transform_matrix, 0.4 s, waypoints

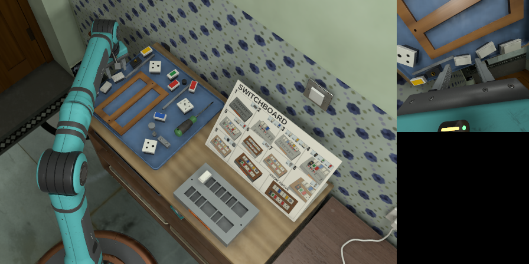R 696 359 72, 0 -1 -100, -95 32 0, 56. Camera 33 -493 1500, 39 27 -88, 58 -82 0
matrix: -0.317 -0.949 -0.001 0.696 -0.949 0.317 -0.009 0.359 0.009 -0.002 -1.000 0.072; gripper: 0.056

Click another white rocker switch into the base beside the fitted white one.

matrix: -0.367 -0.930 0.001 0.697 -0.930 0.367 -0.004 0.360 0.004 -0.002 -1.000 0.036
